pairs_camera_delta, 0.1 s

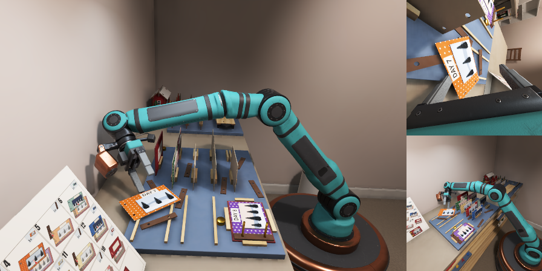R -183 142 801, 50 79 -36, 41 -58 -71, 110. Base. Camera 532, 5 -92 -38

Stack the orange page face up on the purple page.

position x=-2 y=+1 z=-3 rotation rx=+4.1 ry=-1.1 rz=+3.2 | base forward=+0 left=+0 turn_left=+0.0
